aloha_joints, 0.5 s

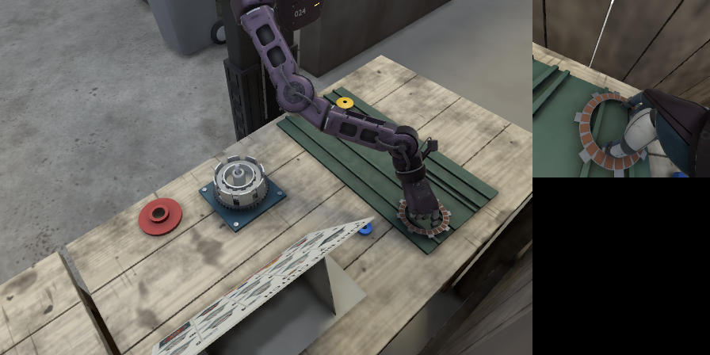R joints 56 16 -56 51 25 -56 58, 674 -124 21, 4 14 -99, 94 -34 -1, 41, tips 14 5 105, 18 84 106, 5 34 54, -8 32 50, -18 32 46. Torso joints 762. Base. Camera 842 -694 792, -51 36 -78, 63 78 -5
[0.969, 0.278, -0.969, 0.896, 0.444, -0.984, 1.012, 0.51, 0.014, 0.005, 0.105, 0.018, 0.084, 0.106, 0.005, 0.034, 0.054, -0.008, 0.032, 0.050, -0.018, 0.032, 0.046, 0.762, 0.000, 0.000, 0.000]

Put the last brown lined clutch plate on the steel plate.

[0.988, 0.305, -0.954, 0.978, 0.456, -1.061, 1.011, 0.84, 0.011, -0.020, 0.099, 0.019, 0.086, 0.105, 0.005, 0.034, 0.054, -0.008, 0.032, 0.049, -0.017, 0.032, 0.046, 0.762, 0.000, 0.000, 0.000]
